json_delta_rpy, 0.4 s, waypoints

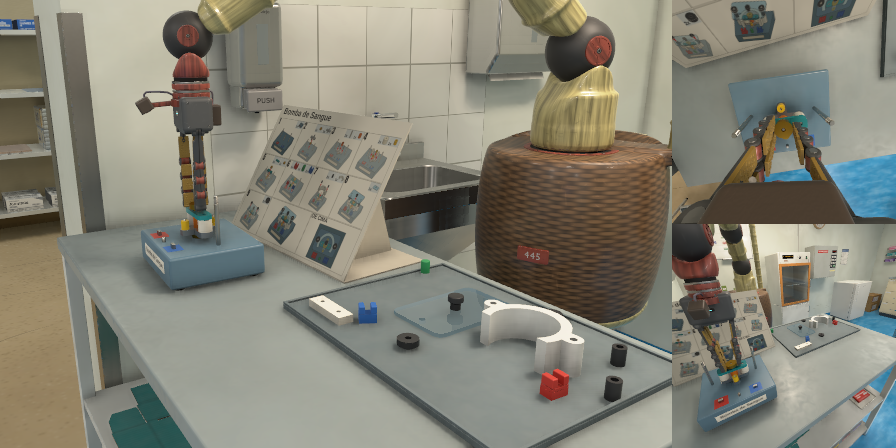R 614 -475 134, 1 0 -100, 47 88 1, 27. Camera 1337 393 401, -76 -58 -28, -61 79 0

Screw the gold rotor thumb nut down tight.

{"arm": {"position": {"x": -0.2, "y": 0.4, "z": -0.1}, "rotation": {"roll": 0.3, "pitch": -0.2, "yaw": 0.0}, "grip": 0.28}}
